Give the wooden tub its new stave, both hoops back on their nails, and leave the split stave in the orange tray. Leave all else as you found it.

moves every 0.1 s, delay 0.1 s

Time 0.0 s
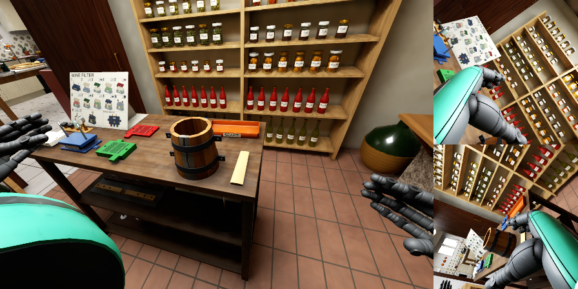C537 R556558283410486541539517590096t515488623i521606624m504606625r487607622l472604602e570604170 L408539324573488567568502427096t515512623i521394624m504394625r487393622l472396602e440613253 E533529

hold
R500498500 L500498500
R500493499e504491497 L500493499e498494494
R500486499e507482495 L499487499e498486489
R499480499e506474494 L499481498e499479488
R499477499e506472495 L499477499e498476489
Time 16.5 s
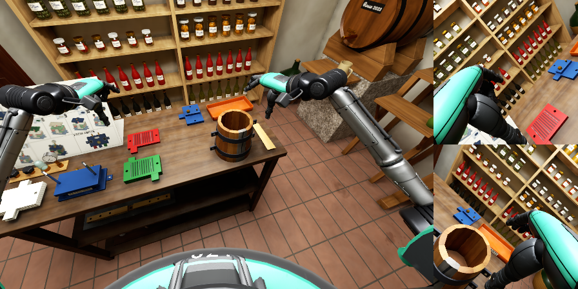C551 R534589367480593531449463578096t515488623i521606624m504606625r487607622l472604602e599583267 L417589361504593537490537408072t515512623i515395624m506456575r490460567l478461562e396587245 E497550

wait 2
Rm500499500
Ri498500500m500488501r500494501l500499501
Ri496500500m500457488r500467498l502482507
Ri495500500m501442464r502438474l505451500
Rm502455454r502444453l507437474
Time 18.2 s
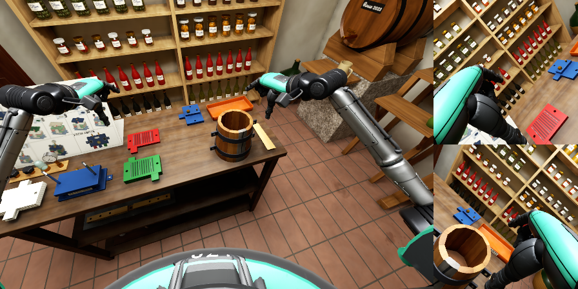C551 R534589367480593531449463578072t515488623i516605624m506544574r490540567l479539560e599583267 L417589361504593537490537408072t515512623i515395624m506456575r490460566l479461560e396587245 E497550

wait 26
R501501501499500500500t500502501i500498501 L507501500499499499500t500498501i500508502
R502503503498501501500t500507501i500493501 L517504500498497497500t500493502i500513502
R504506506495501501500t500512501i500489501 L533507501496495495500t500488501i500516501
R507508509493502502500t500514501i500488501 L545510501494493494500t500487501i500512500
R509511512491502502500i500487500 L554512502493491493500t500490500i500510500
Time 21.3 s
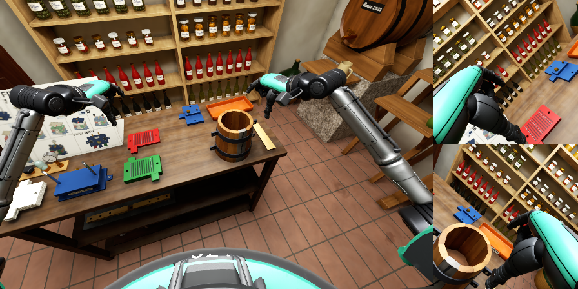C551 R535590369479594528450465579063t515493624i516598625m506544574r490540567l479539560e599582268 L423591361507594534495535406060t515507624i515407626m506456575r490460566l479461560e399589247 E497550

R511514514489503503500i499487500 L556514501493491492500i500512500
R512515516488503503500t499503498i499488500 L557513501493491491500t500497498i500512500
R511515516488503503500t500507499i500488500 L557513501493491491500t500492500i500511500
R511515516488503503500t500511500i500488500 L557513501493491492500t500489500i500507500
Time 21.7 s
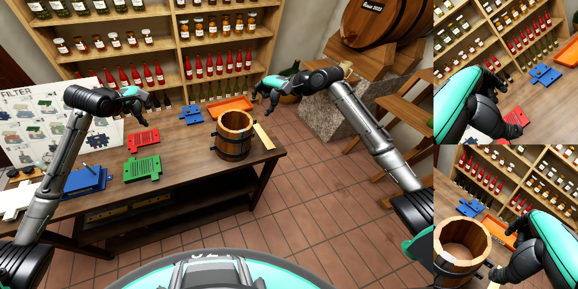C551 R539596373476596515454475585044t515504625i515582625m506544574r490540567l479539560e596581273 L445596361514596526510525404042t515496625i515422626m506456575r490460566l479461560e412595254 E497550

R512515515488503503500t500511500i500489500 L556514501493491492500t500489500i500505500
R512515515488503503500t500511500i500495500 L556513501493491492500t500491500i500505500e534503516
R511515515488503502500t500510500i500497500 L556514500493490492500t500490500e521496519
R509513513490503502500t500502500 L554513500494491492500t500498499i500505499e510489523
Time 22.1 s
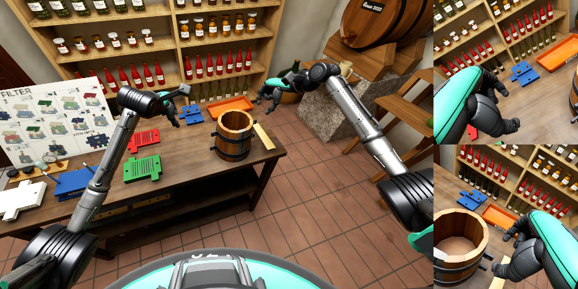C551 R543602379472596499458488590025t515517624i515570625m506544574r490540567l479539560e591579280 L468602361522596519525513404026t515484625i515429626m506457574r490460566l479461560e428598261 E497550

R507510511492503502500t501508498i502487497m500500499r500500498l500501499 L549512501494492492500t501483496i502518495m500500498r500500498l500500498e506486524
R505507507494502501500t500501500i500499500m500499500r500500499 L537509501495493494500t500497500i499500500m501500500r500500499l500499500e505487520
R503504504496501500500t500505499i500496499 L524506500497495496500t500498501i499496501r500501500l500500501e502491514
Rt501518496i501486496m500500498r500501498l500500498 L512503499498498498500t499503501m500500501r500500501l500500501e500495507
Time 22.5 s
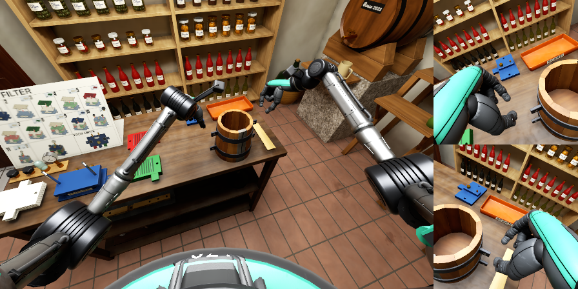C551 R546607383469594488461499592014t515524624i516562624m506544574r490540566l479539559e587576286 L488607361530594514537502407008t516472623i517441623m506457573r490460565l479461559e432594270 E497550

Rt500499500i499502500m500501500r500500501l500500501 Lt500501500
Rt500497501i499507501r500500501
R500500500m500500502
hold
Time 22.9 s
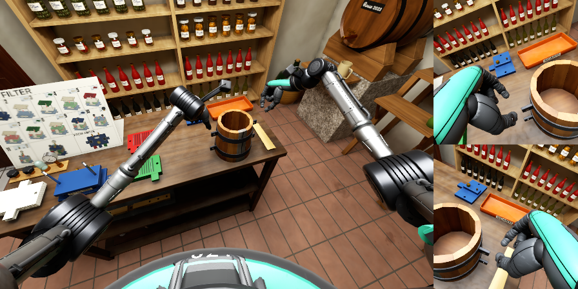C551 R546607384469594487461500592010t515528623i516563624m506544574r490540566l479539559e587575286 L491607361531594513539500408015t515475624i515432625m506456574r490460566l478461560e432592272 E497550

R499504500i500502501 L501503501
R496509499 L503510502e498500500
R491519497500501501500 L507520504501501499500e495498502
R486529496 L510530506e497498501
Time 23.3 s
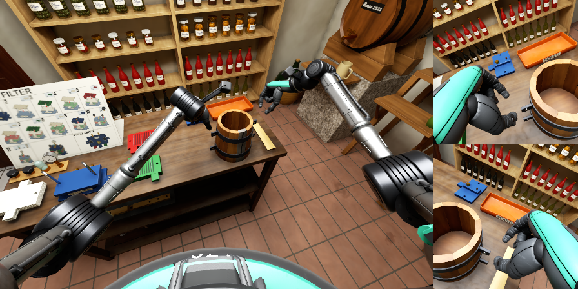C551 R546609384469594487462500592016t515525624i515568626m506544575r490540566l479539560e586576286 L492609361531594513538500408015t515475624i515432625m506456574r490460566l478461560e432592272 E497550

R485532496500501500500 L511532506500501499500
R488527496500501500500 L510527504
R493518497 L507519502
R496512498 L505512501
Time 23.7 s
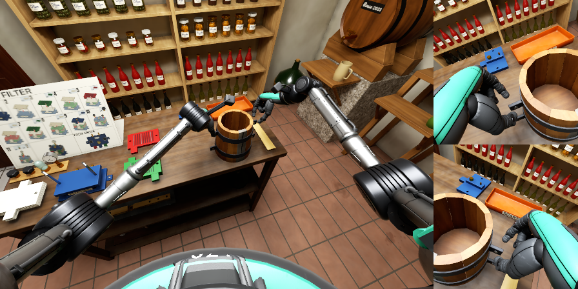C551 R540620382468594487463500593016t515525624i515568626m506544575r490540566l479539560e583580284 L496621363532594512537499407015t515475624i515432625m506456574r490460566l478461560e433592272 E497550

R498506499 L503506500
L501502500
hold
hold
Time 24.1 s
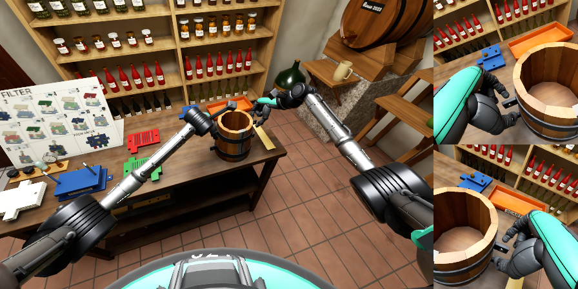C551 R539624382468594487463500593016t515525624i515568626m506544575r490540566l479539560e582581284 L497624364532594513537500407015t515475624i515432625m506456574r490460566l478461560e434593272 E497550

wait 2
Rt500502500i500496499 Lt500498500i500503500
Rt500505500i500494500 Lt500496500i500505500
Li500505500
Rt500504500i500496500 Lt500496500i500505500
Rt500504500i501494500 Li501505500
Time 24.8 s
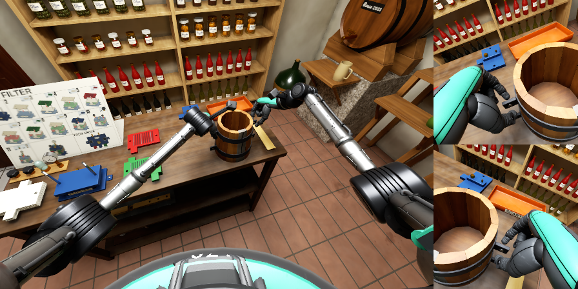C551 R539624382468594487463500593010t515528624i515564626m506544575r490540566l479539560e582581284 L497624364532594513537500407010t515472624i515436626m506457574r490460566l478461560e434593272 E497550

Ri501494500 Lt500497500i501505500
Rt499503500i500495500 Lt500497500i501505500
Rt499504500i500494500 Lt500497500i500505500
Rt500504500i501494500 Lt500497500i500506500
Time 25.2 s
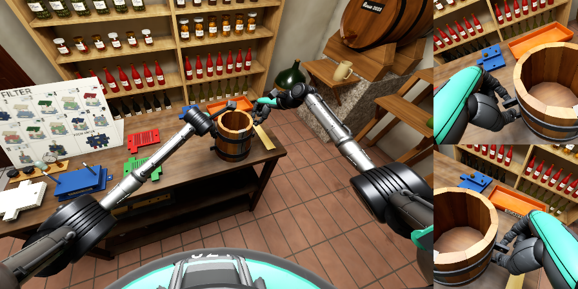C551 R539624382468594487463500593004t515532624i516558626m506544575r490540566l479539560e582581284 L497624364532594513537500407004t515469624i516442626m506457574r490460566l478461560e434593272 E497550

Rt500504500i500499499 Lt500497501i500501500
Rt500504500i500500499 Lt500497500i500500499
Rt500504500 Lt499496500
Rt500504500 Lt500495500
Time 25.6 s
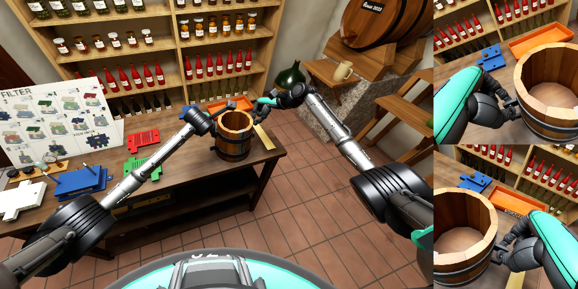C551 R539624382468594487463500593000t515537624i516556626m506544575r490540566l479539560e583581283 L497624364532594513537500407000t516465625i516443626m506457574r490460566l478461560e434593271 E497550

R500496499t501507498i502491497m500500499r500500499 L500496499
R500491500t503522490i505475488m500500497r500500497l500500498 L500491499t500495500
R500482500t505535480i508462477 L500482500t500499499i500502499
R501474500t506538476i509460473m500500497r500500497l501500497 L500474500t501484493i503517493m500500498r500500498l501500498e497494508
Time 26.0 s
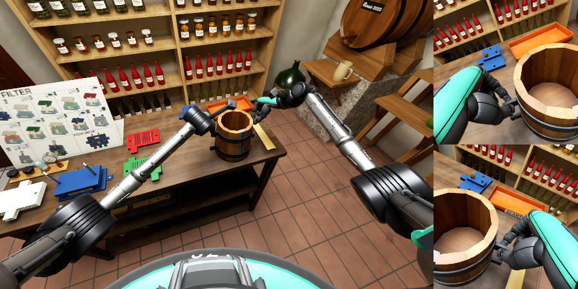C551 R539623381468594487463500593000t515540624i516556625m506544574r490540565l479539559e583581283 L497623364532594513537500407000t515461625i516442626m506456574r490460566l478461560e434593272 E497550

R501469500t505537477m500500497r500500497 L500469500t504469484i506532484m500500497r500500497l501500497e491488514
R501464501m500500497r500500497l501501498 L500468499t506461476i509537476m500500497r500500497e490486515
R500463499i509460473m500500497r500500497l501500498 L500468499t500503502i499497502m500500502r500500502l500500501e494487512
R501463496500501500500m500500497r500500497l500500498 L500470496500501500500t501501502i500500502
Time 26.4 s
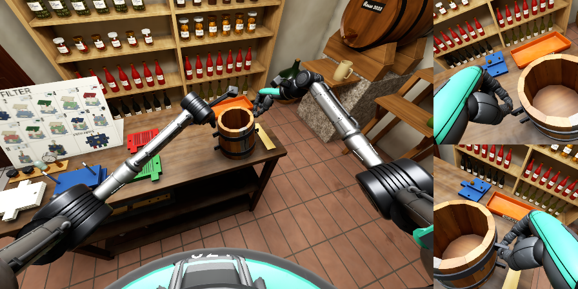C551 R539612381468594487463500593000t515541623i516555625m506544570r490540562l479540556e585579284 L497611364532594513537500407000t514456623i517448624m506456572r490460563l479461557e431588276 E497550

R502470483500503500500 L500477486500504500500i500501501l500500502
R503480467500506501500t506536478m500500497r500501497l500500498 L499485475500507500500t501493498i501508497e492507490
R501490451500509501500 L496493466500509500500t503479491i504522490m500500497r500500498l500500498
R496494445500510501500t508536478m500500497l500501498 L491497463500510500500t501489496i501509497r500500497l501500497
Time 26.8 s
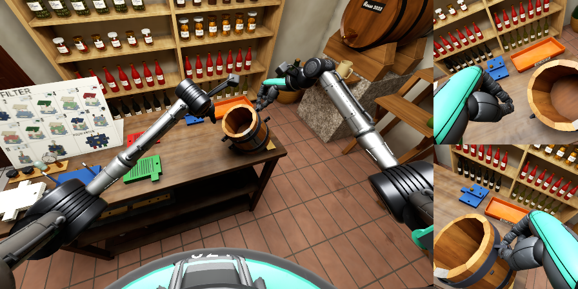C551 R540602375468594489468500595000t514541623i516555625m506544567r490540559l479540554e591579280 L497603358533594511533500405000t514459625i517448626m506456574r490460566l479461559e429588276 E497550

R485496448499510500500 L480499468500511500500t501495498i501503499m500500497r500500497
R473497456499511500500m500501498r499501499l500501498 L468499476500512500500m500500497r500500497l500500498
R461498465498511500500 L457500485499512500500m500500497l500499498
R453499470499511500500t513536478m500501499r499501499l500501499 L450501491499512500500r500499498
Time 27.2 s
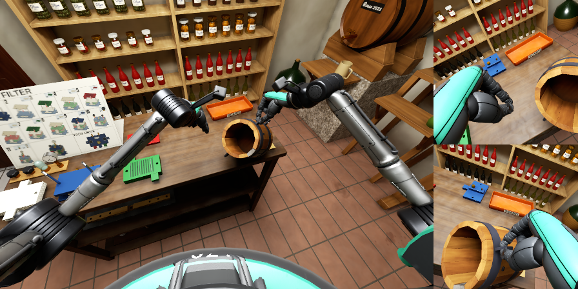C551 R535601356466594495483499598000t510542622i517554625m506544564r490541557l478541552e598584266 L490602347534594507518501402000t514459624i517448626m506456571r490460563l479461556e417591268 E497550

R450499473499511500500t517536478i508464475r500502499 L447501493499512500500
R450499473499511500500t512524485i503486490 L448500493500512499500
R451504474499511500500t510518490i502492496m500499500 L451501494500512499500
R454507476500511500500t505481510i495525514m500497512r500497510l501497509 L454504496500511500500
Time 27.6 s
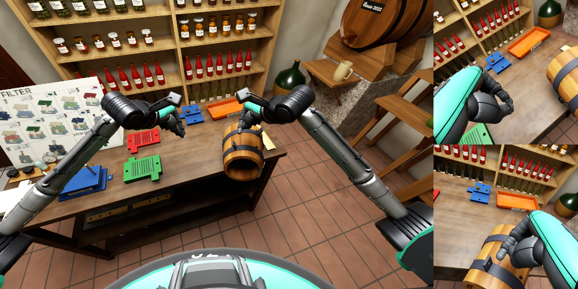C551 R516601345465594500499500600000t510558614i521529612m506546563r490543556l478542551e591590266 L470602343535594501502500400000t514459624i517448626m506456569r490459561l479460555e400586257 E497550

R459512481500511500500t505482510i496520512 L460510502500511500500
R466517488500511500500 L467517507500511500500t501496498
R474525495499511500500r500500503 L477525514500512500500i501504499
R481532500500512500500t506492504 L484531520500512500500
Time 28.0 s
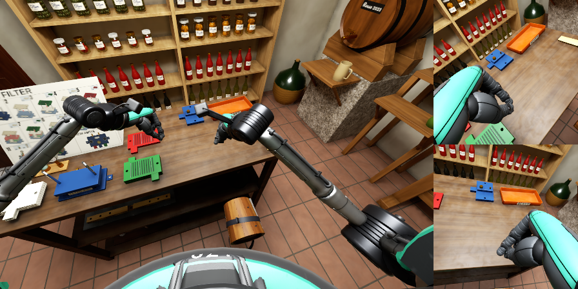C551 R499605338466594506515500599000t509551620i519539621m506543574r490540565l479539559e577597267 L454606343534594496485501401000t514459624i517448626m506456569r490459561l479460555e391580250 E497550

R488539506500512499500t506495502i499507503m500500499r500501499l500501499e484508494 L492538526500511500500
R493538509500510500500i500507503m500500497r500500497l500500498e489505495 L497538526500510500500
R498523507500506500500t506493503i499510504r500500497l500500497 L501524516
Rt506494503i500509503m500500499r500500499l500500499 L501508506i500503499
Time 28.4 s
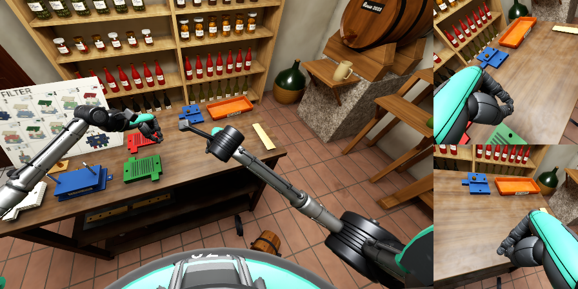C551 R493619340467594510530500595000t508550620i519541622m506544573r490541565l479539559e570600265 L449620352534594490470500405000t514459624i518448626m506456569r490459561l479460555e395582256 E497550

Rt505494503r500500501
Ri500508503m500500501r500500502l500500501
Ri500508503m500500502l501500501 Lt501496498
R500500501t504495502l501500501
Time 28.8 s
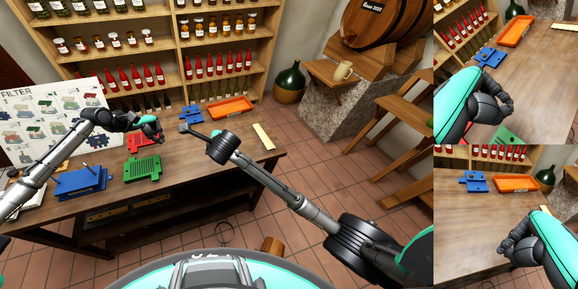C551 R493621340467594511532500595000t508549621i519543623m506544572r490540564l478539558e570600264 L449622353533594489468501405000t514460624i518449626m506456569r490459561l479460555e397583257 E497550

Rr500500501
Ri501507502l500500501 Li501501499
Rt504495502
hold
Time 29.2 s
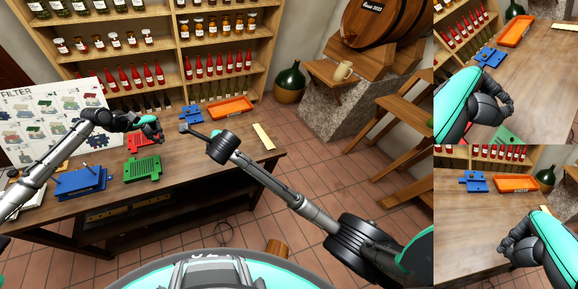C551 R493621340467594511532500595000t508548621i519545624m506544574r490540566l479539559e569600264 L450622353533594489468501405000t514460624i518450625m506456569r490459561l479460555e397583256 E497550

hold
Rt503497501
hold
Ri501506502 Lt501495499i500499500
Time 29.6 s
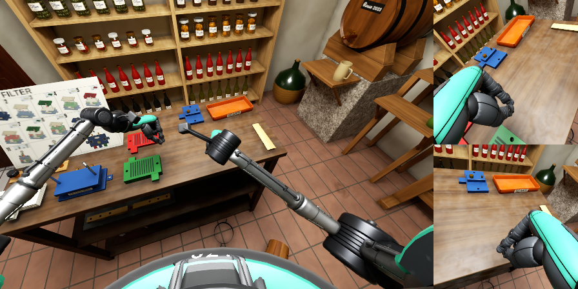C551 R493621340467594511532500595000t509547622i520544623m506544574r490540566l479539559e569600264 L450622353533594489468501405000t514461624i519451625m506456569r490459561l479460555e397583257 E497550

hold
Rl500500499 Lt500496498
Rm500500499r500500499 Lt500496498i500498500
Rt502497501i501506502 Ll500500501
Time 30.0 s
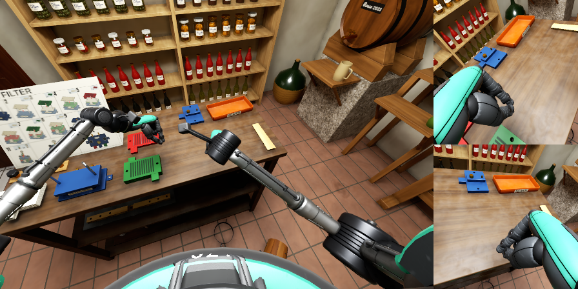C551 R493621340467594511532500595000t509547621i520544623m506544574r490540566l479539559e569600264 L450622353533594489468501405000t514461624i519451625m506456569r490459561l479460555e397583257 E497550

Li500499500
Ll501500500
Rt502498501i501505502 Ll500500499
hold
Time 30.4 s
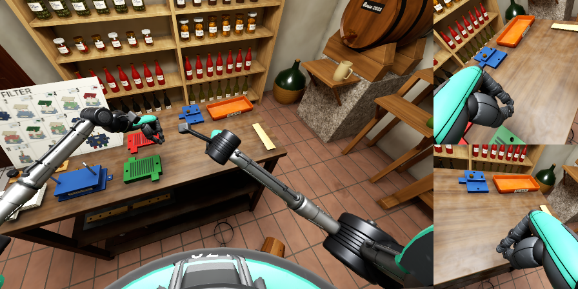C551 R493621340467594511532500595000t509546621i521544623m506544573r490540565l478539559e569600264 L450622353533594489468501405000t514461623i519451625m506456569r490459561l479460556e397583257 E497550

Rm500500499r500500499
hold
hold
Rt502500500i500501500l500500499
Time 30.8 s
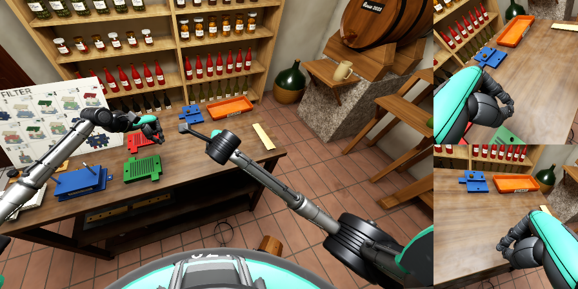C551 R493621340467594511532500595000t509546622i521547625m506544572r490540564l478539559e569600264 L450622353533594489468501405000t514461623i519451625m506456569r490459561l478460555e397583257 E497550

Rm500500499 Li500498500
Rt502501500i501500500m500500498r500501499l501501498 Li500498500
Rm500500498r500501498 Li500498500
R501500500m500500498r500500498
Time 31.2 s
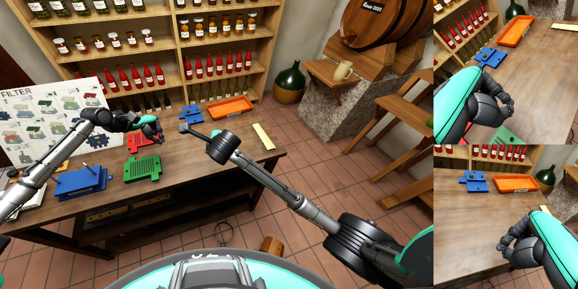C551 R493621340467594511532500595000t509547621i521547624m506544571r490540564l478539557e569600264 L450622353533594489468501405000t514461623i519451625m506456569r490459561l478460555e397583257 E497550

R505499499501498499500t502494502i500504502m500500499r500500499 L500499498501500500500t500502500i500493502m500500501r500500501l501500501
R511499497502496498500t502481503i499516504m500500502r500500502l500500501 L499498495502500501500t500516501i499479503m500500503r500500502l500500502
R521497495505492497500t501471502i498527503m500500504r500500502l500500502 L498497490504500502500t500525500i499470502m500500505
R531496493507488495500t501475501i498525501m500500504r500500502 L497496485506500503500t500523500i497474500m500500505r500500502l500500502
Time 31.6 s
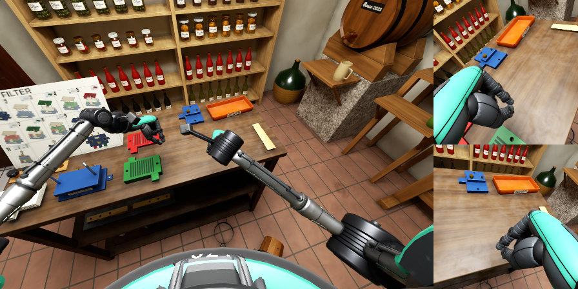C551 R495621340468594511529498596000t511541623i522552626m506544570r490541563l479540556e572600263 L449622353533594491468502405000t514465624i519445627m506457570r490459562l479460556e396583255 E497550

R539495492508485494500t501485499i498517498r500500502l500500502 L496495479509500504500t501513499i498486497m500500503r500500502l500500502
R541496491509484493500t502494500i498507498l500499501 L496494475511500505500t500504500
R542495491509484493500i498502499 L496494473511500505500t501500500i499500499r500500502
R541495491509484493500i497500499l500499501e555465483 L495494473511500505500t500499501l500500501
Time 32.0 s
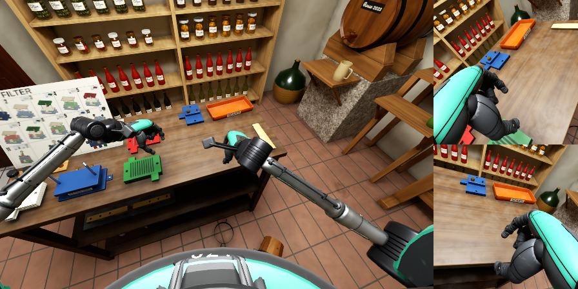C551 R509619337474595516510486598028t512517624i519577626m506544574r490541565l479540559e590595258 L447620345528596502468511406033t514486623i516421626m506457574r490459564l478460558e390581246 E497550

R542495492509484494500t501500500 L494494473512500505500
R542496492508484494500 L495494473512500505500t500498501i500501500r500501501l500501501
R542495491508484494500t501500500i499500500 L496494473511500505500t500498500l501501501
R542495491509484493500 L496494473511500505500
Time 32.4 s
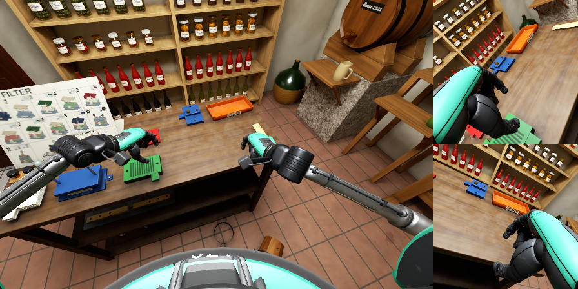C551 R526618334478595523486473595029t513517624i517577625m506544574r490541566l479539560e611579250 L445618335521596518468524409031t515485624i515421626m506457574r490459566l478460559e383575232 E497550

R541495491509485493500t501500501i498500500 L497495476510501504500i500501500
R538496492508486494500i499500500 L497496480508501503500
R529497494506489496500t501500500 L497497487505500503500
R519498497504492497500 L498499492503500502500
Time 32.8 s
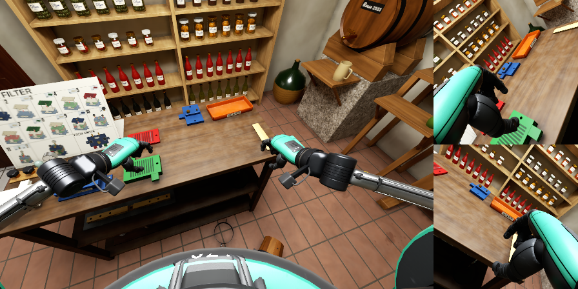C551 R543615331482593531464464586029t514516625i515577626m506544574r490541566l479539560e624554244 L443615326516593532465535413029t515484624i515422626m506457574r490460566l479461560e380570220 E497550

R509499499 L499500497502500501500
hold
R501500500
hold
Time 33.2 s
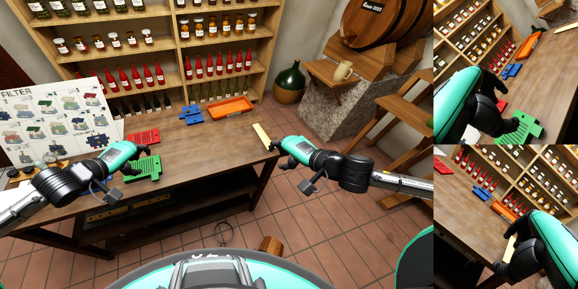C551 R548615330482593533457462582029t515517624i515577626m506544574r490541566l479539560e627545244 L443615324514593535465538414029t515484624i515423626m506457574r490460566l479461560e381570216 E497550

hold
E494500
E476501
E447502
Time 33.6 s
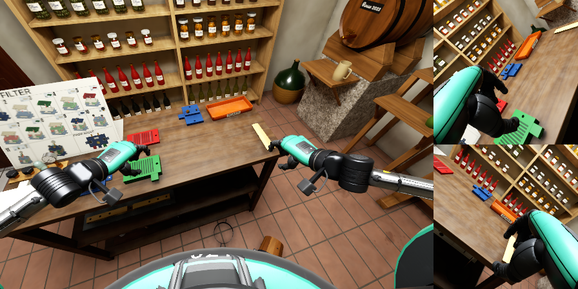C551 R547615330482593533456462582029t515516624i515577626m506544574r490541566l479539560e626545245 L442615324514593535466538414029t515484624i515423626m506457574r490460566l479461560e381570215 E496550

E413503
E382503
E358504
E343504
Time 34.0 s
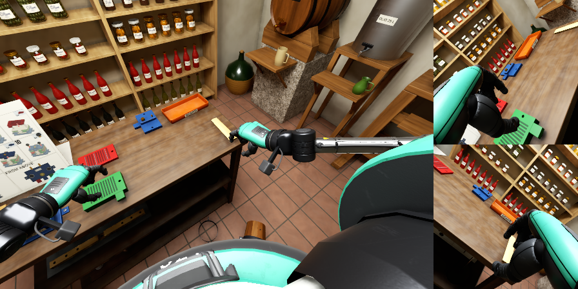C552 R510615340472593525431462562029t515516624i515577626m506544574r490541566l479539560e613545287 L413615298501593538497538407029t515484624i515423626m506457574r490460566l479461560e393570176 E476551

E338504
E345504
E363503
E391503
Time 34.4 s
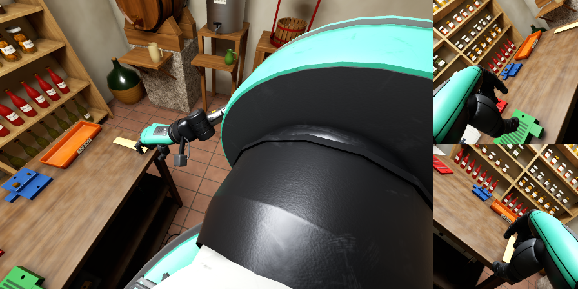C552 R440615324462593503408462507029t515516624i515577626m506544574r490541566l479539560e555545345 L389614232478593530554538425029t515484624i515423626m506457574r490460566l479461560e447570122 E439552

E426502
hold
hold
hold
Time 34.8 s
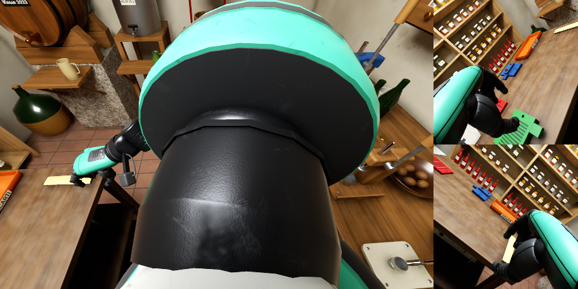C553 R414614301464593491410462478029t515516624i515577626m506544574r490541566l479539560e516544356 L394614198470593522575538445029t515484624i515423626m506457574r490460566l479461560e483570112 E421552

hold
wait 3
R495499501500501501500 L495499501500498500500
R488499501500503501500 L488499503501497501500
R476499503500505503500 L476499506501494503500
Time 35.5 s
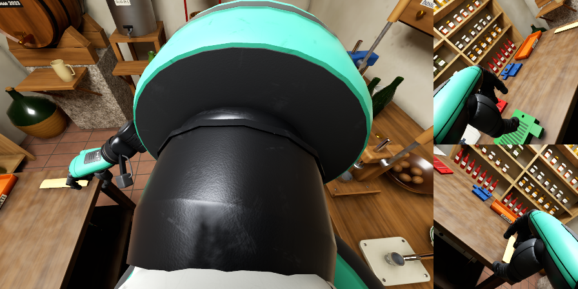C553 R412614300463593491410462478029t515516624i515577626m506544574r490541566l479539560e515545356 L393614196469593521576538447029t515484624i515423626m506457574r490460566l479461560e484570112 E420552

R465498503500508504500 L466499508502492504500
R457498504500510505500 L458498511502490505500
R452497504500511506500 L454497512502489505500
R451498505500512506500e474545479 L453497513503488505500
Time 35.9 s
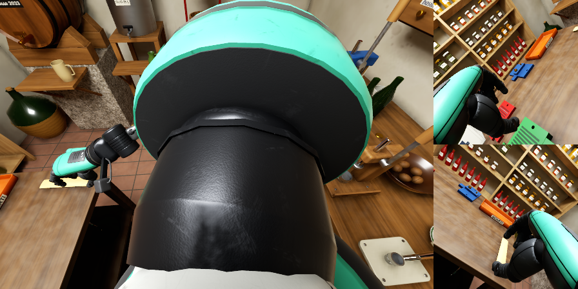C553 R400614301458591494410458487029t515516624i515577626m506544574r490541566l479539560e511561353 L381614199463591520579542455029t515484624i515423626m506457574r490460566l479461560e480582121 E420552

R451497505500512506500e471540476 L453497513503488506500
R454497505500511506500e472534475 L456498512502488506500
R459497504500510506500e474529475 L460497510502490505500
R470498503500508505500e480520481 L471498507502492504500
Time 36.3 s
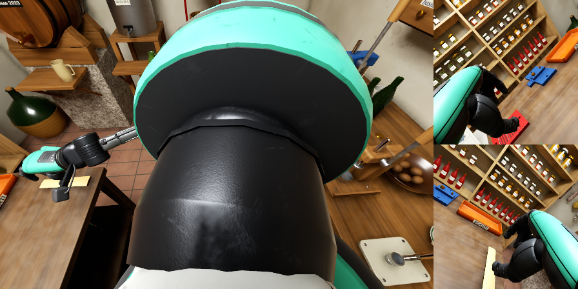C553 R380613304451587501413451501029t515516624i515577626m506544574r490541566l479539560e501577344 L362613204454587516582549470029t515484624i515423626m506457574r490460566l479461560e471595138 E420552

R481498502501505503500e487513487 L482499504501495503500
R491498501501502502500e494506493 L492499502500497502500
R498499500500501501500e499503497
Re500501500
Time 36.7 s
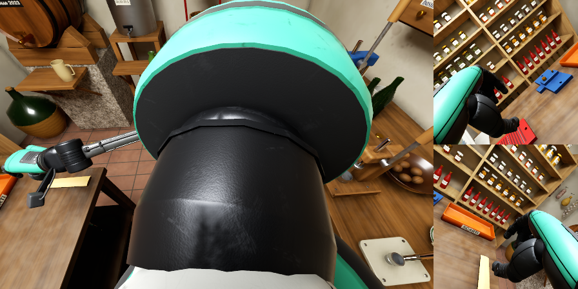C553 R371612305448585505415448507029t515516624i515577626m506544574r490541566l479539560e495583338 L353612206449585514582552477029t515484624i515423626m506457574r490460566l479461560e467598147 E420552

hold
hold
B500500498
B499501491
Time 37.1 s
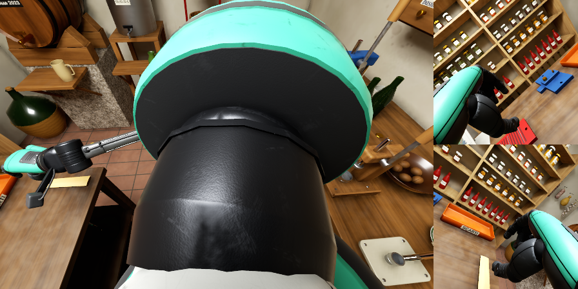C553 R371612305448585505415447508029t515516624i515577626m506544574r490541566l479539560e494583338 L353612206449585514582553478029t515484624i515423626m506457574r490460566l479461560e467599148 E420552

B497503480
B496505469
L501499499 B495506459
B494508449
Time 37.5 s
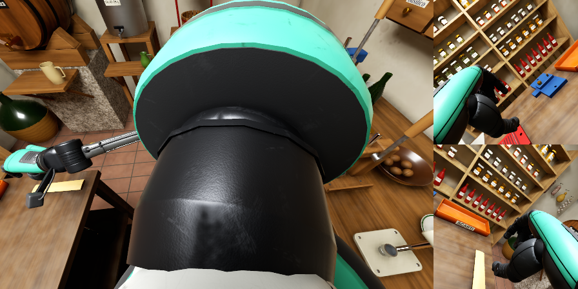C553 R371612305448585505415447508029t515516624i515577626m506544574r490541566l479539560e495583338 L353612206449585514582553478029t515484624i515423626m506457574r490460566l479461560e467599147 E420552

B493509440
B492511432
B492511426
B491512421
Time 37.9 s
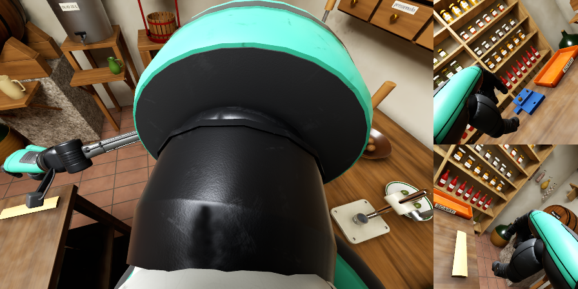C553 R371612305448585505415447508029t515516624i515577626m506544574r490541566l479539560e494583338 L353612206449585514582553478029t515484624i515423626m506457574r490460566l479461560e467599148 E420552

B491513417
B490514414
B490513414
B490513415
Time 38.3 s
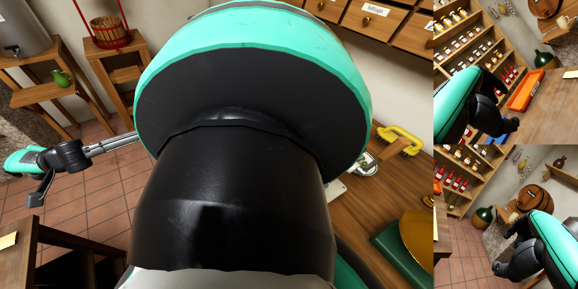C553 R371612305448585505415447508029t515516624i515577626m506544574r490541566l479539560e494583338 L353612206449585514582553478029t515484624i515423626m506457574r490460566l479461560e467599147 E420552

B491513417
B491513420
B491511425
B492510431
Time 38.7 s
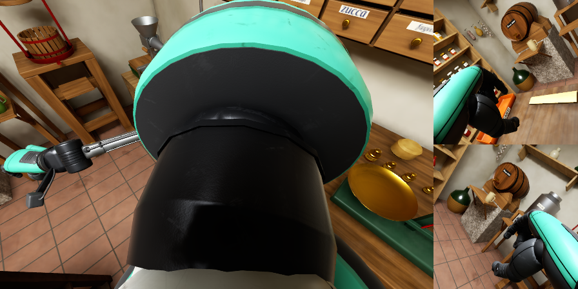C553 R371612305448585505415447508029t515516624i515577626m506544574r490541566l479539560e494583338 L353612206449585514582553478029t515484624i515423626m506457574r490460566l479461560e466599148 E420552

B493509439
B494508447
B495507457
B496505467
